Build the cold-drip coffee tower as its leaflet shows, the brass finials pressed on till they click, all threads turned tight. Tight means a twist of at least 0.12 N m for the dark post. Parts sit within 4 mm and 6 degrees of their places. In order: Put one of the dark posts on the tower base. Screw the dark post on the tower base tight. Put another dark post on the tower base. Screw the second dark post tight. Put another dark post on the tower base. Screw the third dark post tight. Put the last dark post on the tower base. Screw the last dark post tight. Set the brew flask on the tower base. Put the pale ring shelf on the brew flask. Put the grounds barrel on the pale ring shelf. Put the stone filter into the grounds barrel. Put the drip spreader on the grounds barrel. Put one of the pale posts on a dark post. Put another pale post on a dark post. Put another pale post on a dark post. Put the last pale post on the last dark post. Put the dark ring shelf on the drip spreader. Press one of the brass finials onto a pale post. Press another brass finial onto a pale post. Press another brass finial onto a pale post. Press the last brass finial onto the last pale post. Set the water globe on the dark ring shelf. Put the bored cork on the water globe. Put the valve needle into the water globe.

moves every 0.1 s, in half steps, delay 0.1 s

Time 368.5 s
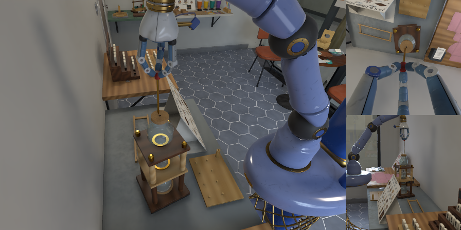C540 R490562368493600503490502401011t500485646i511506646m489506646e567537365

R502510498i492492495m507493496
R500512502
R500510502
R500510500
R500512500
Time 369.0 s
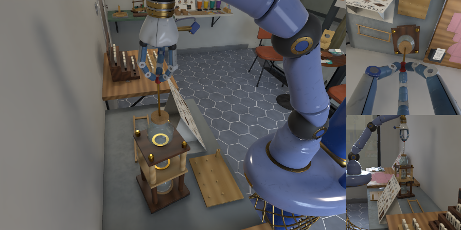C540 R491565368494600503490502401011t500485646i511506646m488506646e568537364

R500510500
hold
hold
R500516500
R502534500
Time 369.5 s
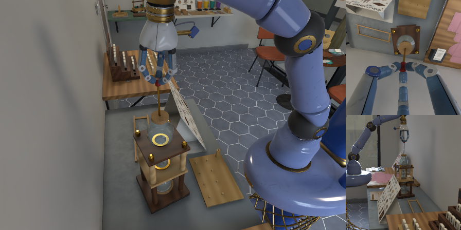C540 R490567368494600503490502401011t500485646i511506646m488506646e570536364

R502546500
R500550500
R500552502
R500552500
R500550500
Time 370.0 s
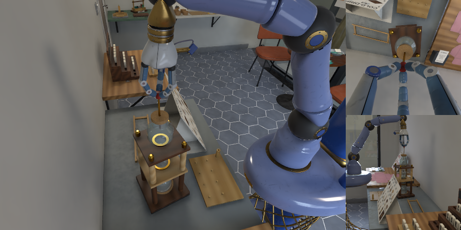C540 R491581368494600503489502401011t500485646i511506646m488506646e574533364

R500550500
R500550500t500510495i493492496m507494496
R502546500
R500534500
R500522500500500502500
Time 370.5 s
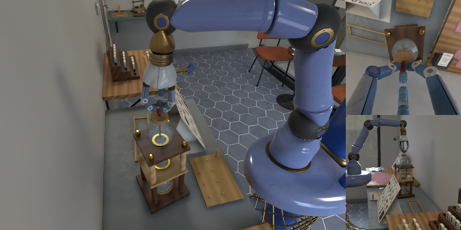C540 R491594368494600503489502401011t500485646i511506646m489506646e576533364

R500512500
hold
hold
R500504500500498498500t500505498i496496498m503497498
R500498500t500500501i499500500m501500500
